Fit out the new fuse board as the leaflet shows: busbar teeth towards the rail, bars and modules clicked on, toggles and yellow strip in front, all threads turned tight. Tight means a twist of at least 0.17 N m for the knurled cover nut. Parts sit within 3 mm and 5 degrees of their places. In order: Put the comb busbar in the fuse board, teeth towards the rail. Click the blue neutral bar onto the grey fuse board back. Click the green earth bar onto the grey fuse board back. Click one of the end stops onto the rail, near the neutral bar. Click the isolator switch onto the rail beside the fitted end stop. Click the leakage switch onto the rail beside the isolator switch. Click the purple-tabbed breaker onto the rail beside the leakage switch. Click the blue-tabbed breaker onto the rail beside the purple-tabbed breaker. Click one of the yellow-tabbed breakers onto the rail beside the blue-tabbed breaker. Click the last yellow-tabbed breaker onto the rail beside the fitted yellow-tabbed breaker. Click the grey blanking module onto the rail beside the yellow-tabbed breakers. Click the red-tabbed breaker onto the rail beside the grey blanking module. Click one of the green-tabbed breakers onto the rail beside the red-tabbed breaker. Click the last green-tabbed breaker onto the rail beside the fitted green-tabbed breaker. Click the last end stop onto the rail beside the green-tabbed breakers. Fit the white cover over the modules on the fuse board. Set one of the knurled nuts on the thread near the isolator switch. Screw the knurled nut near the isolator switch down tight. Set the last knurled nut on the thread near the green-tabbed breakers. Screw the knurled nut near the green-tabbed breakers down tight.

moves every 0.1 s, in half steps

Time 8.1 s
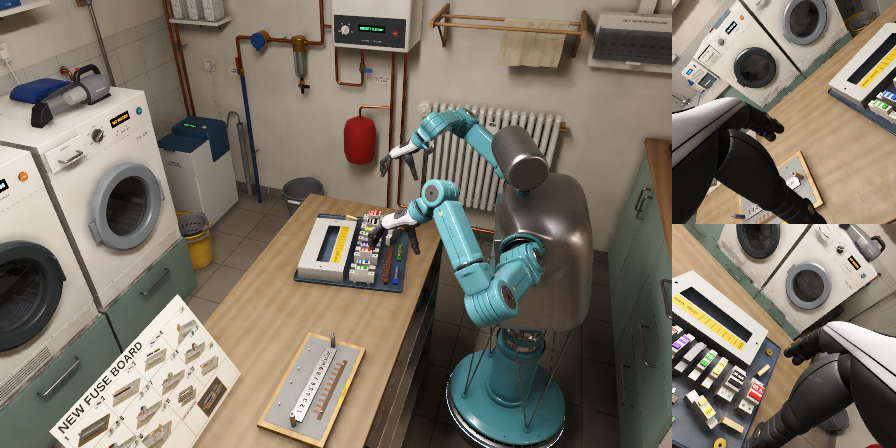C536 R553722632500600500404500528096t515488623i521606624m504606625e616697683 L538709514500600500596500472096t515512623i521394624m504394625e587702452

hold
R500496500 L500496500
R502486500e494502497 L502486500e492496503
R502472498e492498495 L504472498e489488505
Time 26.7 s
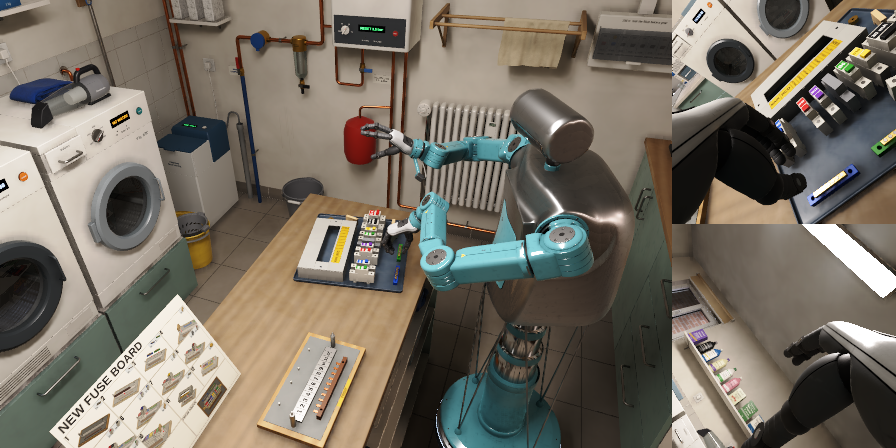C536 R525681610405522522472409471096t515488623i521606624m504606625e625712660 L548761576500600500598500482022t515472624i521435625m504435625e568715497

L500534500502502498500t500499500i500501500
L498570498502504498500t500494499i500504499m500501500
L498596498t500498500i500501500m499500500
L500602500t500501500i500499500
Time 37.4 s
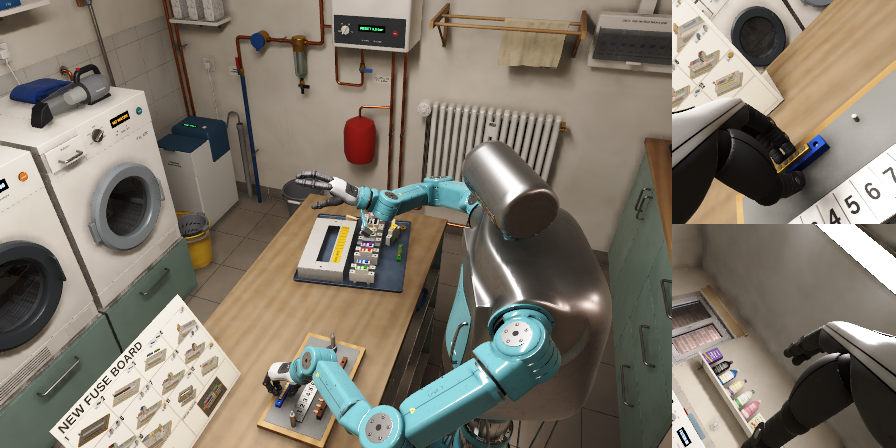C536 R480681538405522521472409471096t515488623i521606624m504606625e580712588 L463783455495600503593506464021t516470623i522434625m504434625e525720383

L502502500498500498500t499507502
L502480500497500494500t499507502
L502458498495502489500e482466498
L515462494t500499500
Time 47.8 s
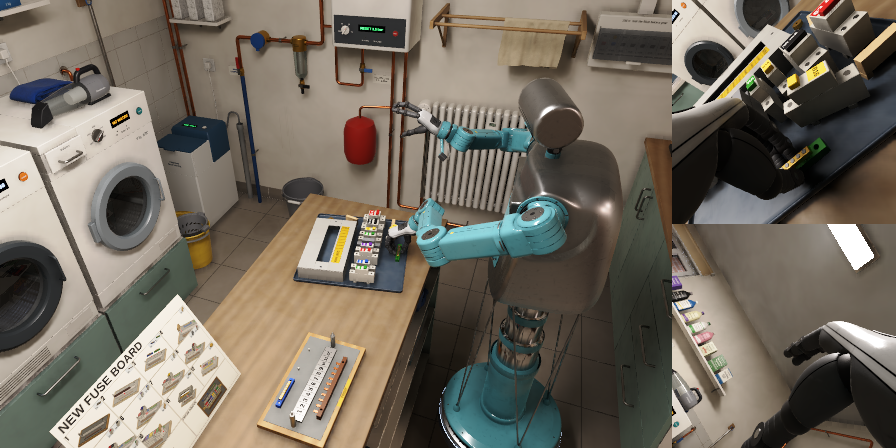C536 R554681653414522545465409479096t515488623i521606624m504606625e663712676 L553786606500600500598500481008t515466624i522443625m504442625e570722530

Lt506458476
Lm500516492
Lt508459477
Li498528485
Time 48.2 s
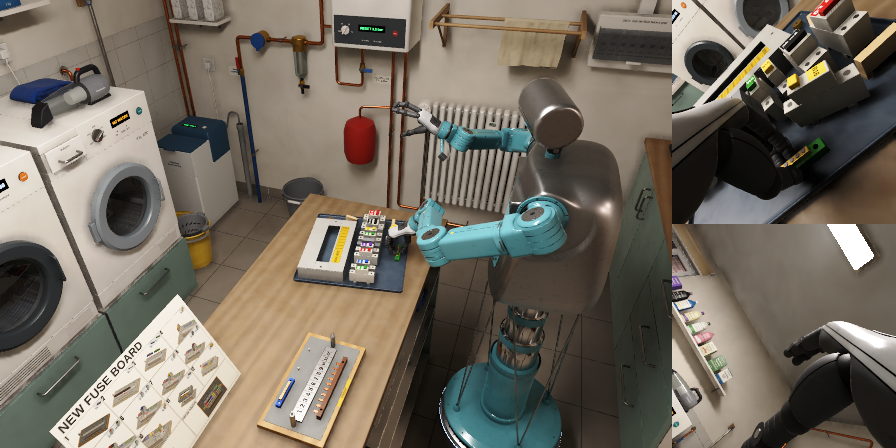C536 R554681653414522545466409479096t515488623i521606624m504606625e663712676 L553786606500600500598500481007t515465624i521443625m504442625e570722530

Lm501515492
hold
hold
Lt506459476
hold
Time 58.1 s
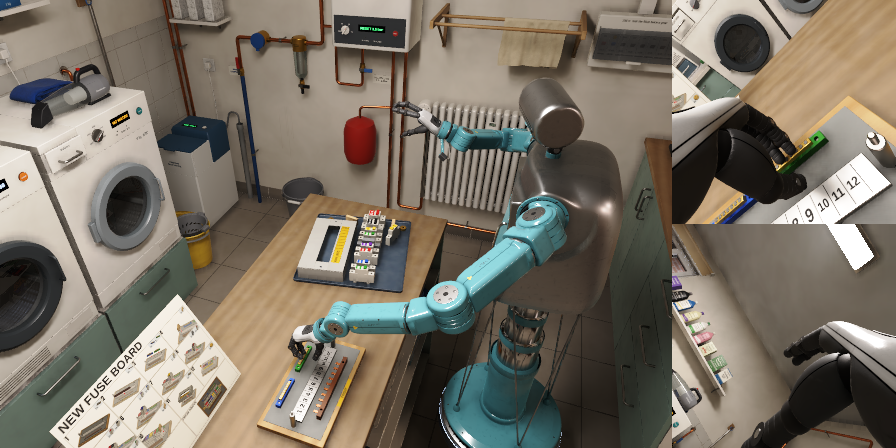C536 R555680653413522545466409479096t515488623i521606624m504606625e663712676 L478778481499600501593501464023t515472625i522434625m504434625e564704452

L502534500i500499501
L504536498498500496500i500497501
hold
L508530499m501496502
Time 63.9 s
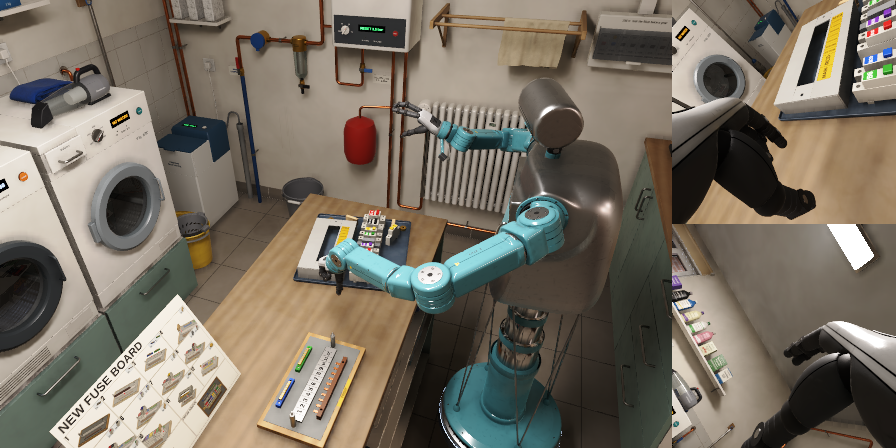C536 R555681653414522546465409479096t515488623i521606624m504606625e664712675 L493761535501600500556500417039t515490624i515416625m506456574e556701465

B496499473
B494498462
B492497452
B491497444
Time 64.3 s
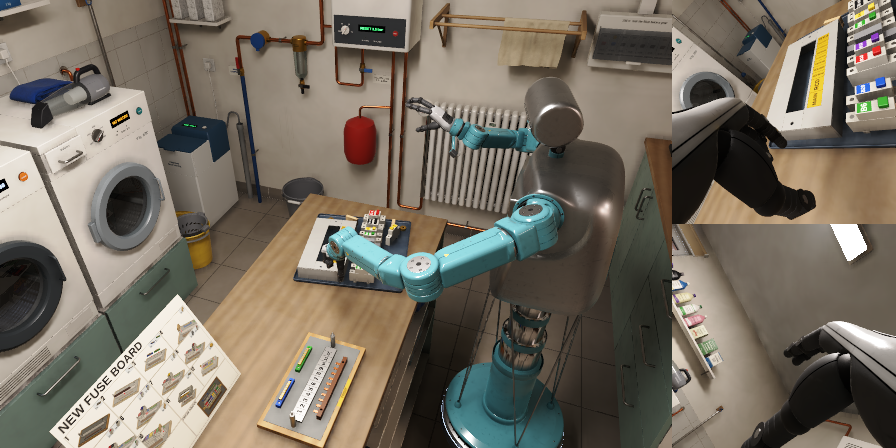C536 R570681663419522555463409483096t515488623i521606624m504606625e681712673 L496761553501600500547500412039t515490624i515416625m506456574e550701476

B490496436
B489496430
B488496427
B487496425
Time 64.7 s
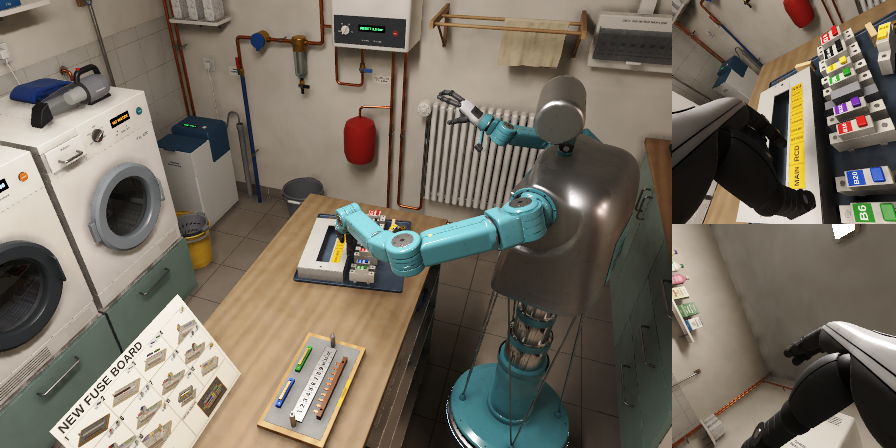C536 R602681678433522570461409491096t515488623i521606624m504606625e713712665 L506761586501600500527499404039t515490624i515416625m506456574e543701500

B487496424
B488496425
B489497428
B490497433
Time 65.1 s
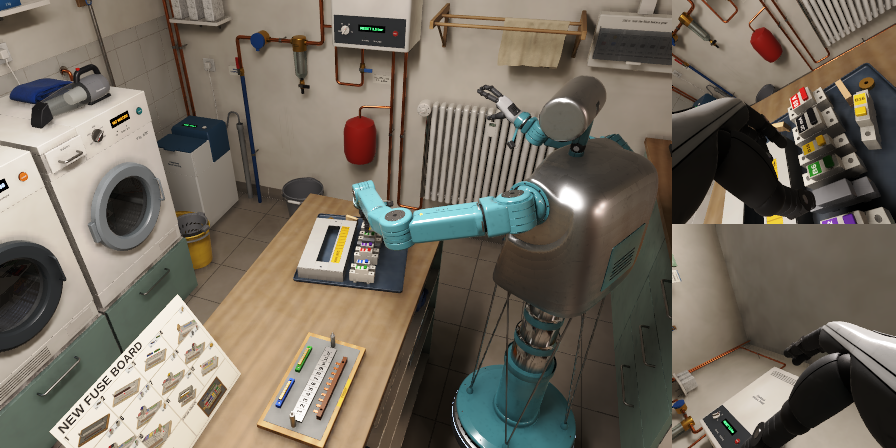C536 R640681686451522584460409500096t515488623i521606624m504606625e744712648 L525761619501600499504499400039t515490624i515416625m506456574e541701526

B490497439
B491497447
B493497457
B495498467
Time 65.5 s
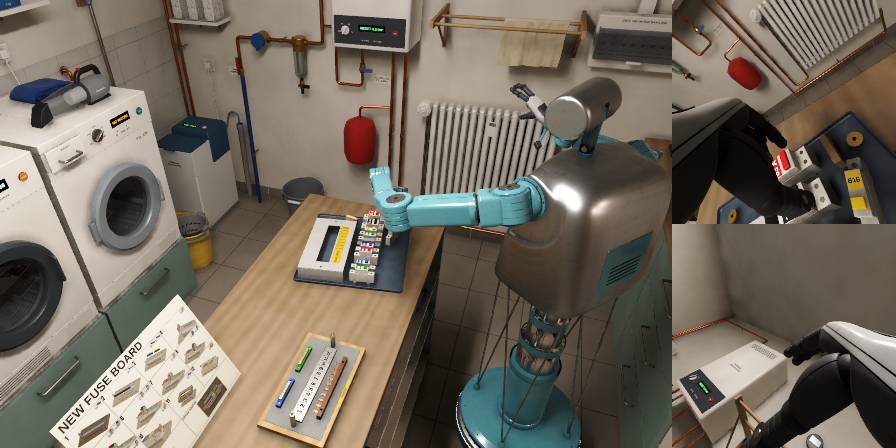C536 R668681687465522591460409507096t515488623i521606624m504606625e764712631 L543761639500600499487499401039t515490624i515416625m506456574e543701545

B497499478
L498500500 B499499490
hold
hold
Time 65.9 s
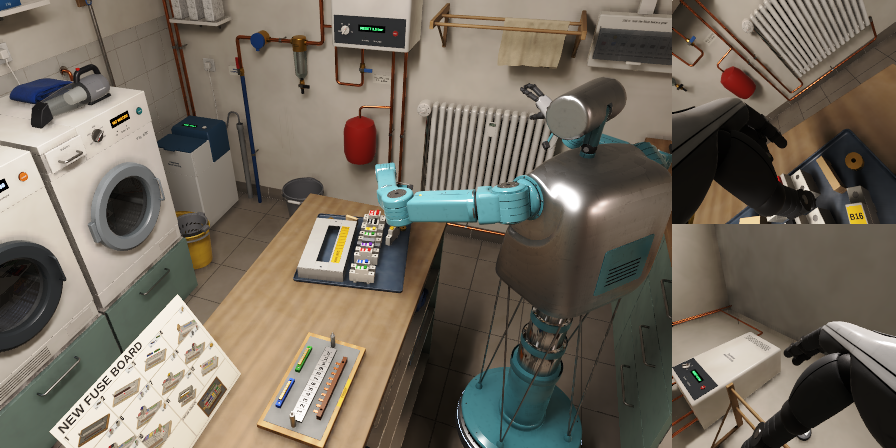C536 R674681686469522592460409509096t515488623i521606624m504606625e768712627 L548761644500600499483499401039t515490624i515416625m506456574e544701550

hold
hold
hold
L511528509500502500500
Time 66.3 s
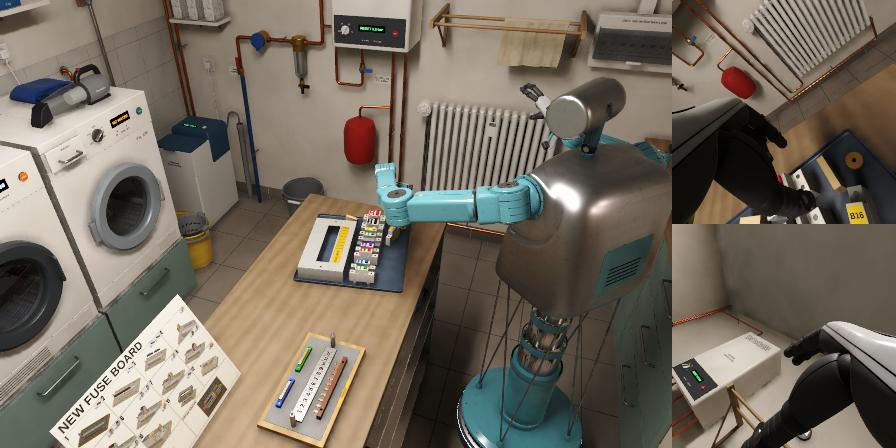C536 R674681686469522592460409509096t515488623i521606624m504606625e768712627 L548761644500600500483500401039t515490624i515416625m506456574e544701550

L520560518500504500500
L517582514500504500500
L506586505
L500572500
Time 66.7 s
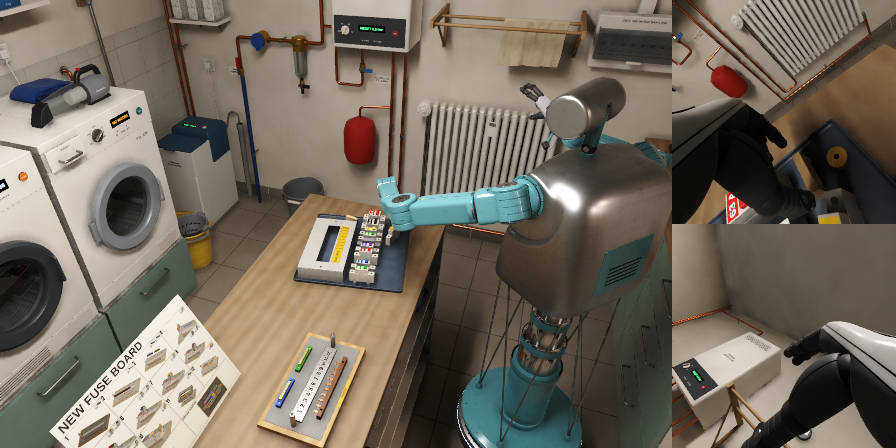C536 R674681686469522592460409509096t515488623i521606624m504606625e768712627 L551778646501600499481499402039t515490624i515416625m506456574e549709554

L500548500
L500524500
hold
hold
hold
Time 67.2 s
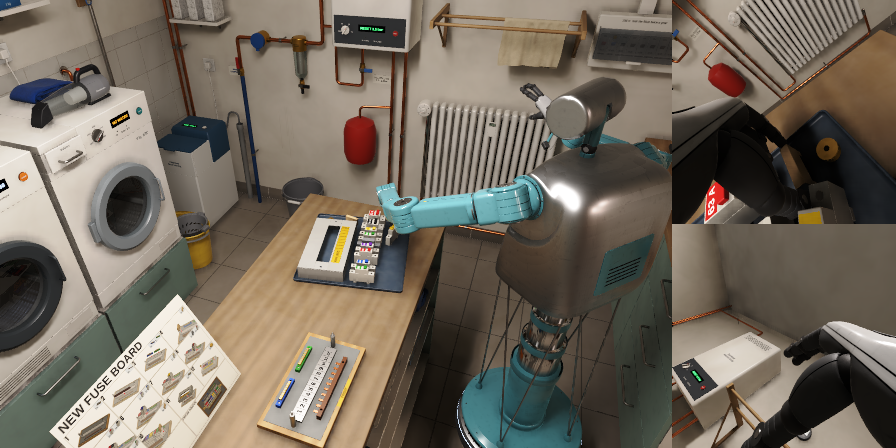C536 R674681686469522592460409509096t515488623i521606624m504606625e768712627 L551783646500600500481500402039t515490624i515416625m506456574e551712555

L500498500502500500500t500493500i500505500
hold
Li500505500
Lt500496500i500505500
Lt500493499i500509499
Lt502475495i503525494m500500497
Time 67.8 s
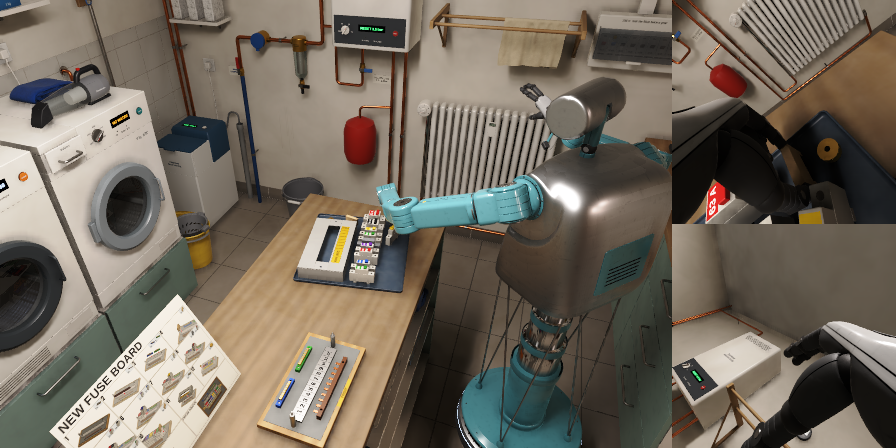C536 R674681686469522592460409509096t515488623i521606624m504606625e768712627 L551783646500600500481501402031t515485624i515421626m506456574e551712555

Lt504459487i505540486
Lt505456484i506543483m500500497
Lm499505493
Lm499503492
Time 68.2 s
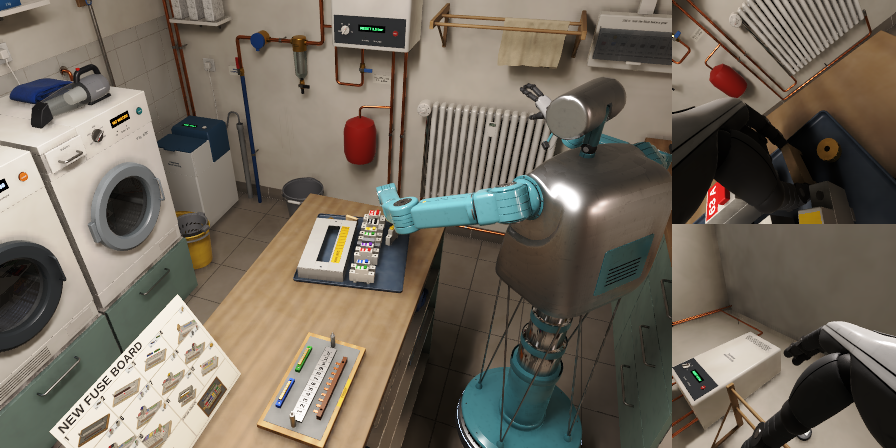C536 R674681686469522592460409509096t515488623i521606624m504606625e768712627 L551783646500600500481500402028t515483624i516423625m506457570e551712555

hold
Lt504457484
hold
hold
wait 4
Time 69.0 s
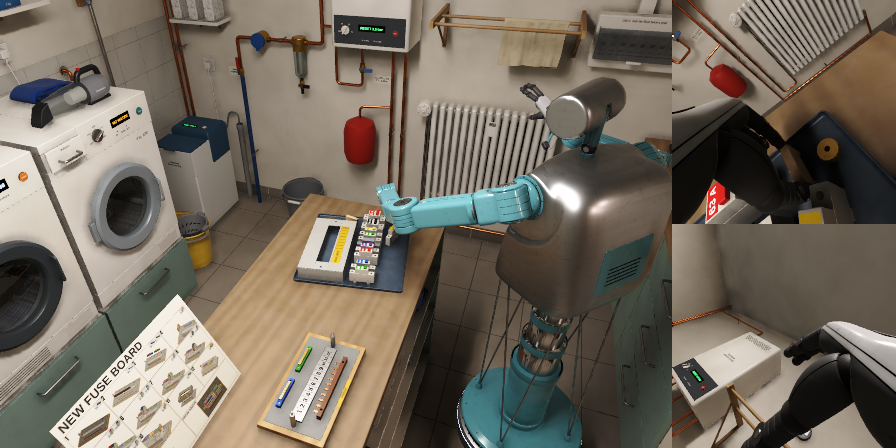C536 R674681686469522592460409509096t515488623i521606624m504606625e768712627 L551783646500600500481500402026t516483624i514423625m505459564e551712555

L500476500
L500448500
L498426500e477458487
L496418498500496500500
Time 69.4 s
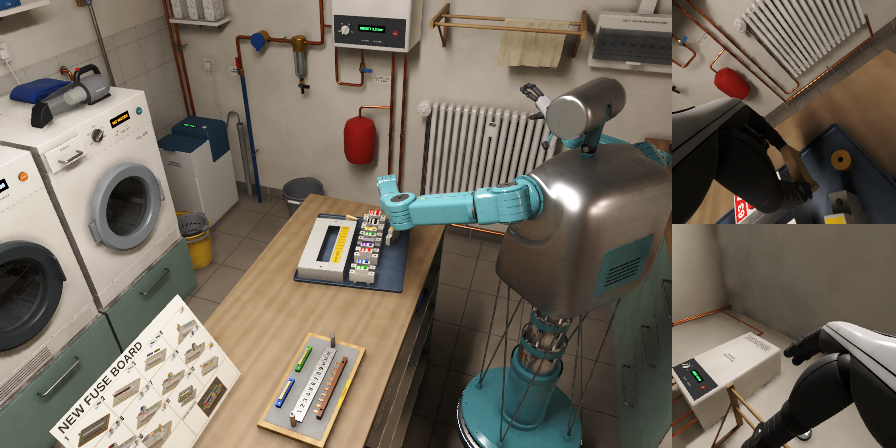C536 R674681686469522592460409509096t515488623i521606624m504606625e768712627 L551771646500600501482501402026t516483624i514423625m505459564e548707553

L479420492500482500500
L454432483500466500500
L425454472498456500500
L405474464498454500500
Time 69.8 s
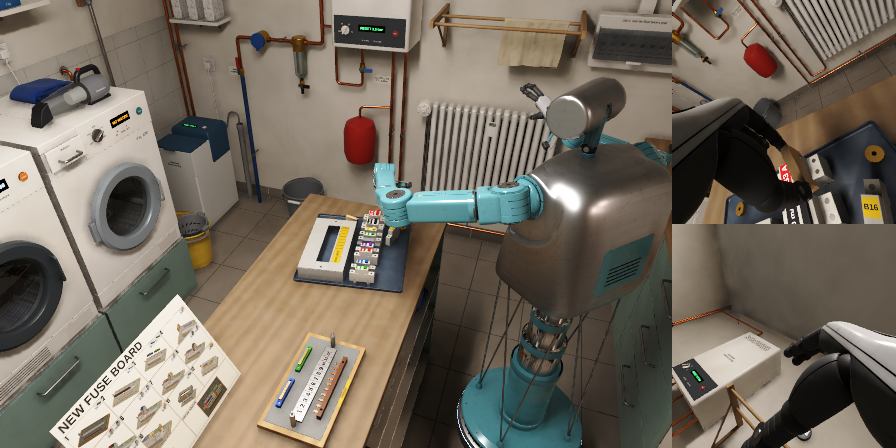C536 R674681686469522592461409509096t515488623i521606624m504606625e768712627 L539758641500600500507500400026t516483624i514423625m505459564e543700547

L403494463500452500500
L411506466500452500500
L429512472500460500500
L448510480500470500500
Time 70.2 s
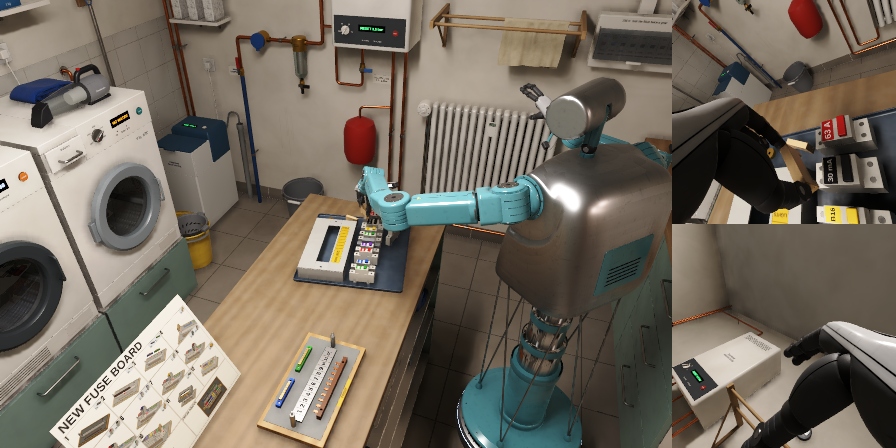C536 R674681686469522592460409509096t515488623i521606624m504606625e768712627 L521759635500600500538500408026t516483624i514423625m505459564e541699542

L471508491500484502500
L490504497500494502500
hold
hold
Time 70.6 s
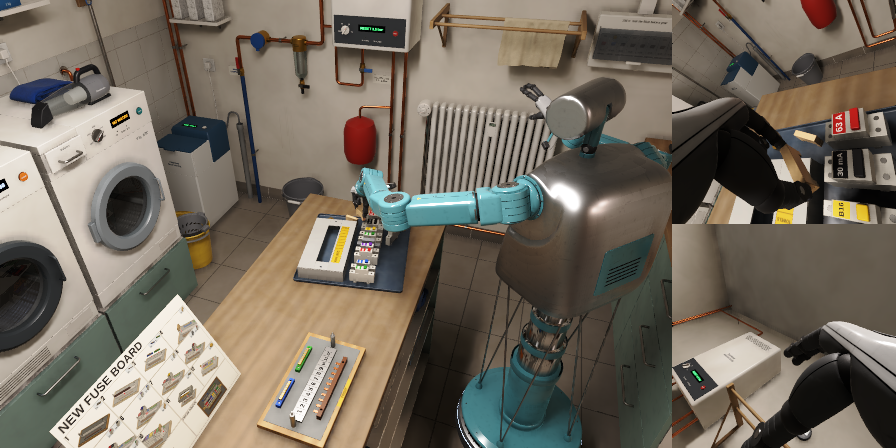C536 R674681686469522592460409509096t515488623i521606624m504606625e768712627 L519760634500600500543500410026t516483624i514423625m505459564e541699541

hold
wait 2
L502500500e498490502
Le498490502
hold
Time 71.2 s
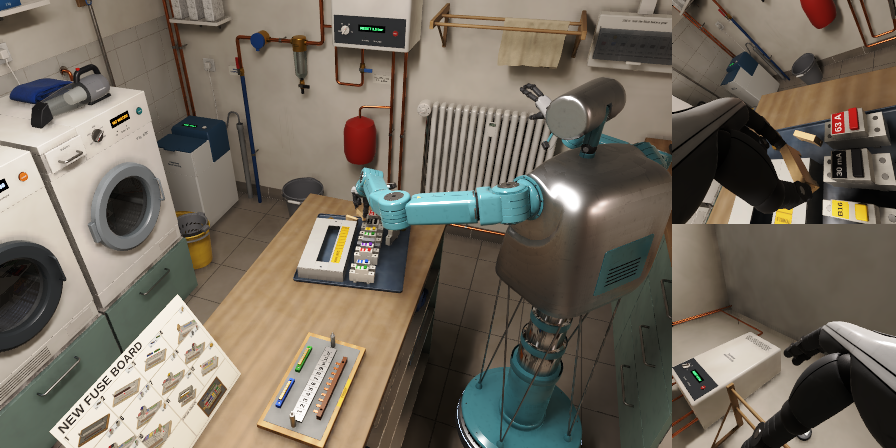C536 R674681686469522592460409509096t515488623i521606624m504606625e768712627 L519760634500600500543500410026t516483624i514423625m505459564e541698541

hold
B500500501
B499504506
B496510516
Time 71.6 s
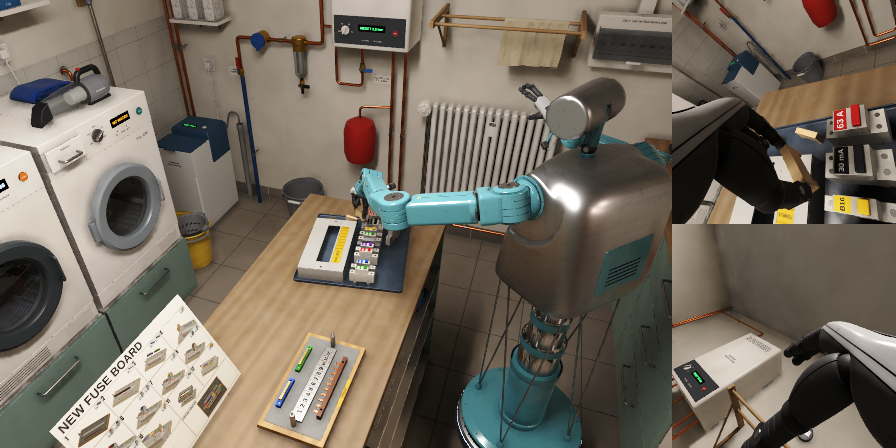C536 R672681686468522592461408508096t515488623i521606624m504606625e767712627 L517760632499600500544500410026t516483624i514423625m505459564e541698540

B492517528
B488524539
B486530549
B483535558
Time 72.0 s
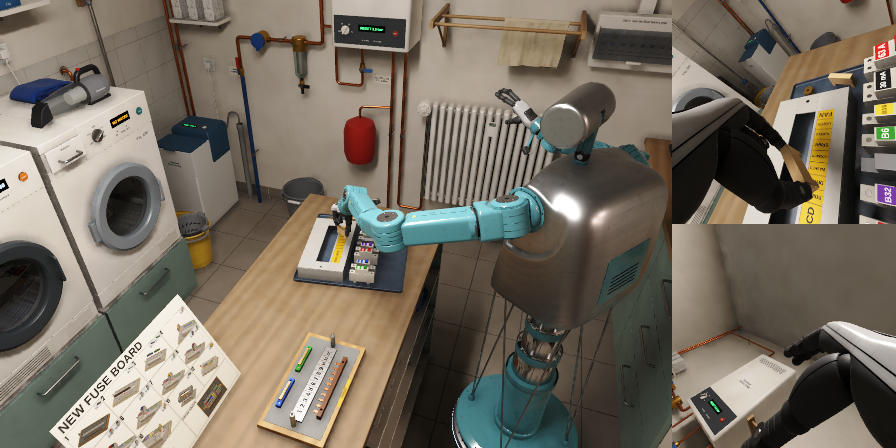C536 R645681674456522587460409503096t515488623i521606624m504606625e750712629 L499760600499600500555500417026t516483624i514423625m505459564e535698517

B481539565
B479542570
B478544574
B477545576
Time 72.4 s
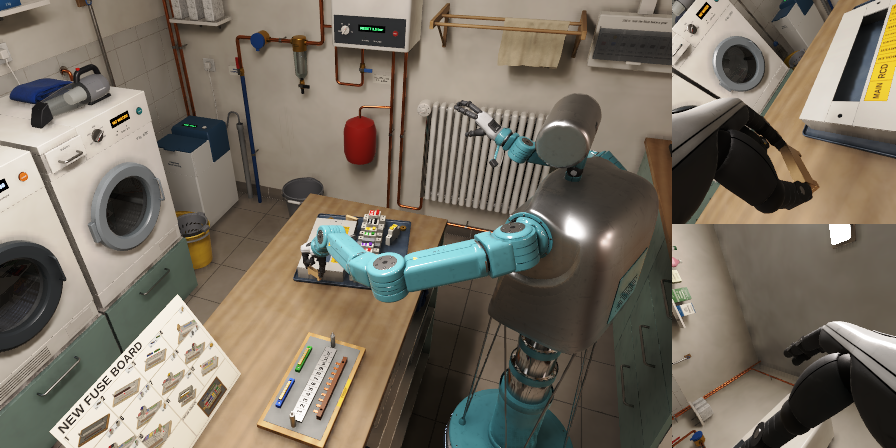C536 R603681648438522575460409494096t515488623i521606624m504606625e717712627 L477760543500600500572500431026t516483624i514423625m505459564e530698471

B477545576
L502498500 B478544574
B479541570
B481538565
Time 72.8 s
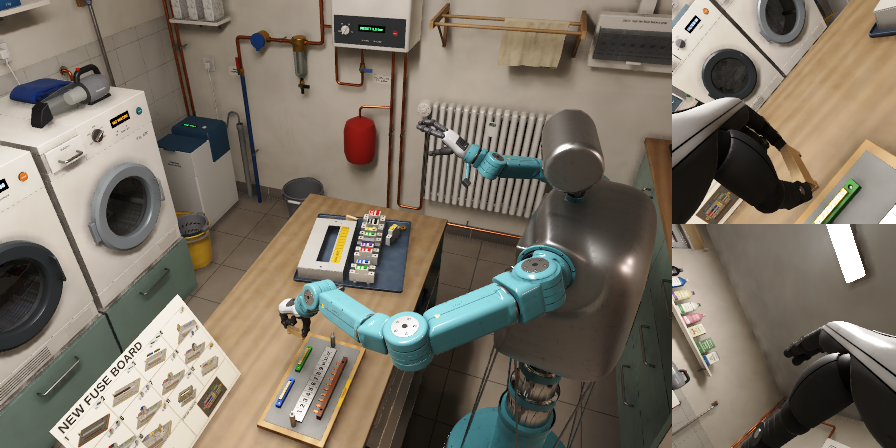C536 R568681612423522560462409485096t515488623i521606624m504606625e683712617 L469760482500600500586500449026t516483624i514423625m505459564e537698423

B483535558
B485530550
B488524541
B492518530
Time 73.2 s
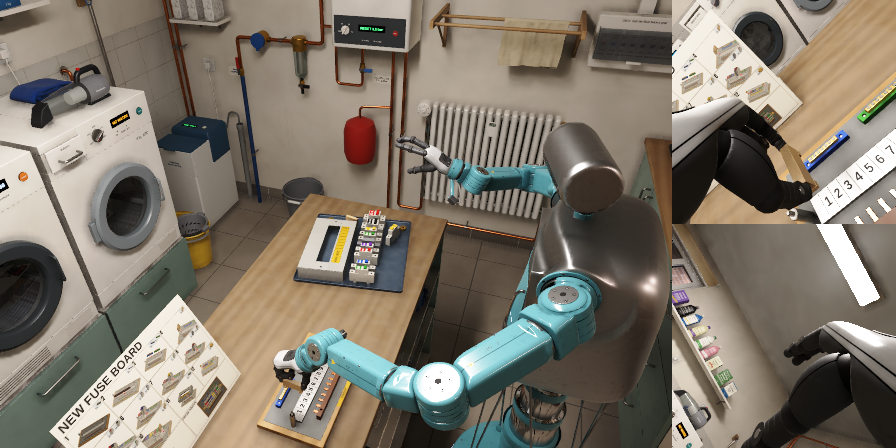C536 R550680584415522548465409480096t515488623i521606624m504606625e662712605 L471760442499600500592501462026t516483624i514423625m505459564e548698390

B496511518
B499504507
hold
hold
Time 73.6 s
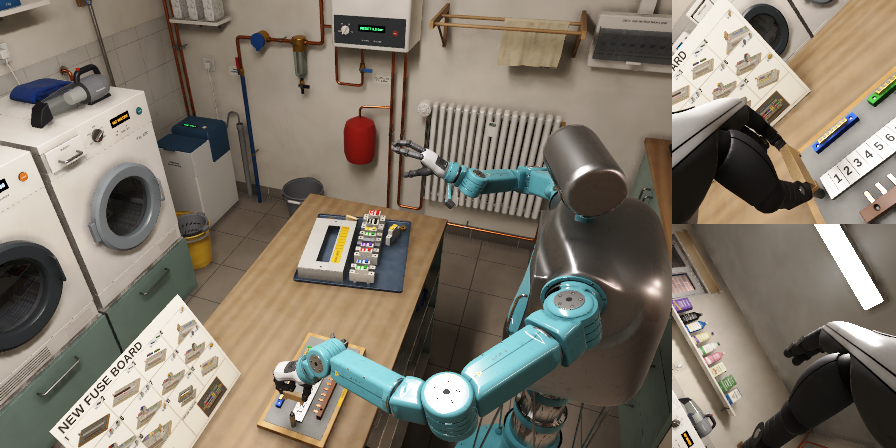C536 R548681581414522546465409479096t515488623i521606624m504606625e657712603 L472760437500600500593500464026t516483624i514423625m505459564e551698384

hold
hold
hold
hold
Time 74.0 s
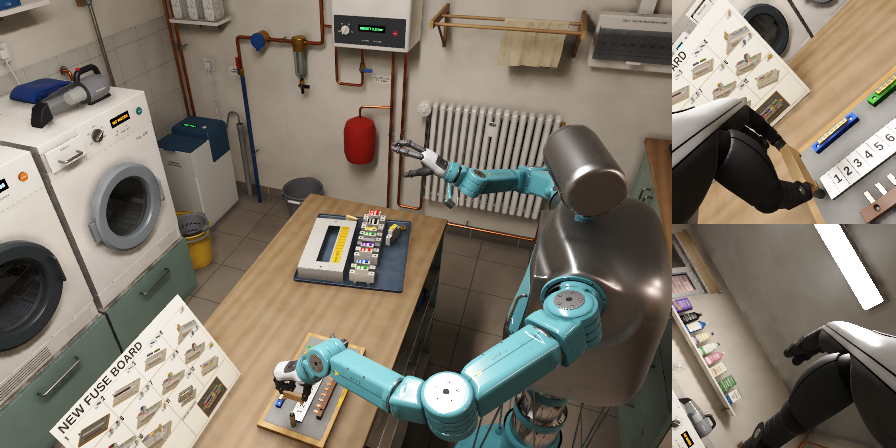C536 R548681581414522546465409479096t515488623i521606624m504606625e657712603 L472760437500600500593500464026t516483624i514423625m505459564e551698384

hold
hold
L502520496502502498500
L505544494504504498500
L502560496502504498500
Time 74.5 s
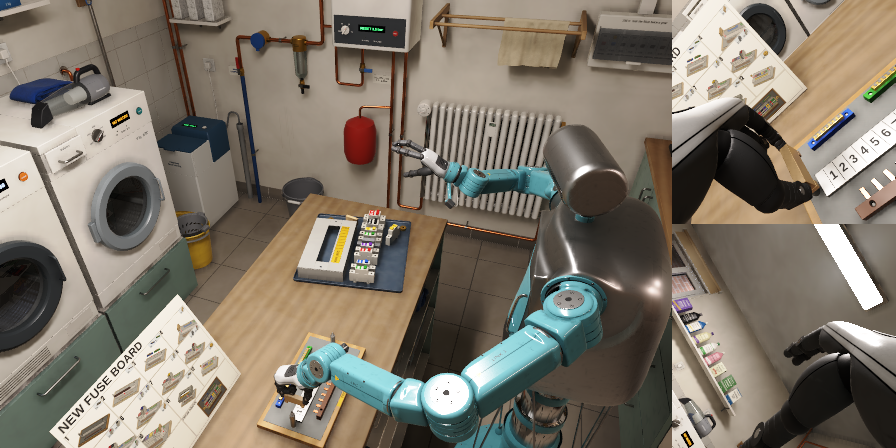C536 R548681581414522546465409479096t515488623i521606624m504606625e657712603 L472765436500600501593500462026t516483624i514423625m505459564e551700385

L500564498
L500552502
L500536500
L500518500
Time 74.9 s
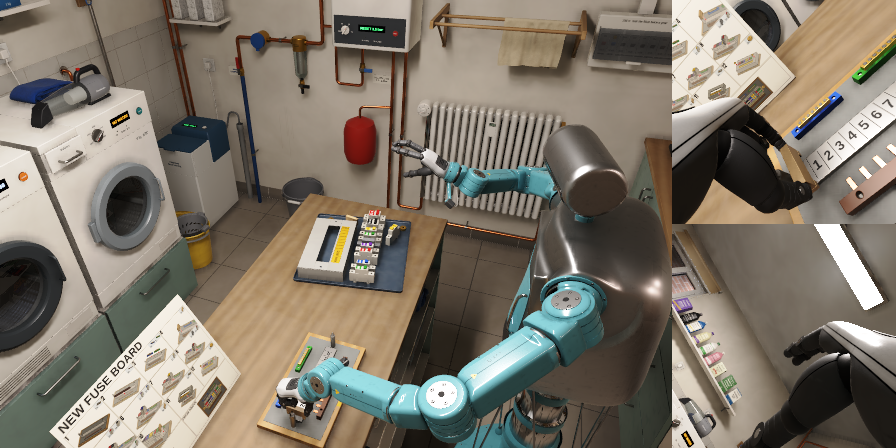C536 R548681581414522546465409479096t515488623i521606624m504606625e657712603 L472776436501600501592500462026t516483624i514423625m505459564e551705388

hold
hold
hold
L500504500500498500500
L500508500
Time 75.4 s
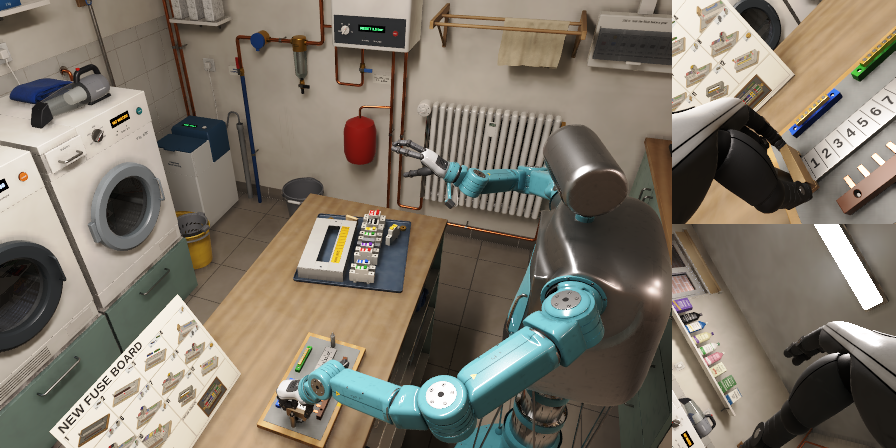C536 R548681581414522546465409479096t515488623i521606624m504606625e657712603 L472777436501600501593500462026t516483624i514423625m505459564e551705388

L502510500
L500512500
L500514500
L500512500
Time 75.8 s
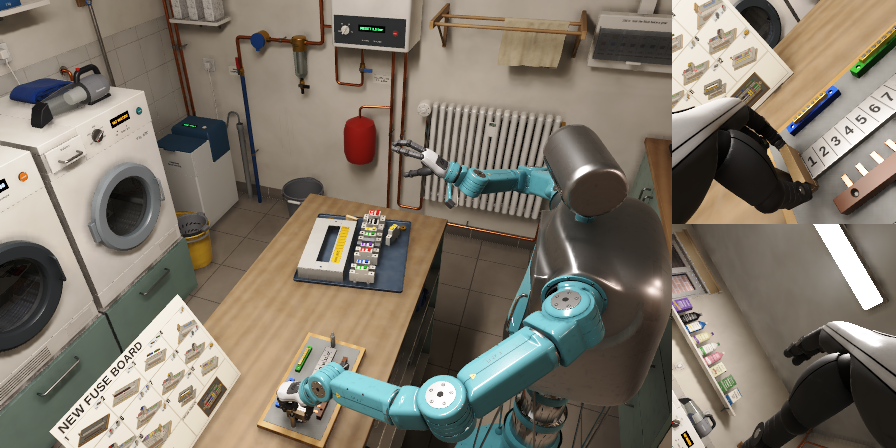C536 R548681581414522546465409479096t515488623i521606624m504606625e657712603 L472778436500600502593500462026t516483624i514423625m505459564e551706389

L502516500
L502518500
L502518500
hold
